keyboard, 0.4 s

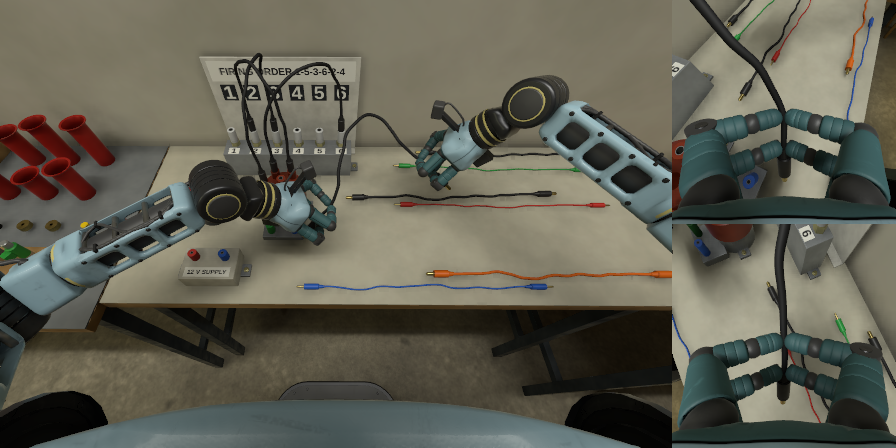R 174 439 418, -49 84 21, 40 0 92, 0, tips 19 -8 109, 19 8 109, -19 9 109, -19 -9 109. L -12 461 323, 69 66 29, 39 0 -92, 1, tips 19 8 109, 19 -9 109, -19 -9 109, -19 9 109. Base. Head 0 57. Camera 572, 0 84 54, 100 0 0

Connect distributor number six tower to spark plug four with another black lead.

R> a49 r33 s8 i7 e7 j12 x1 L> a29 r10 w2 i6 q4 l13 x1
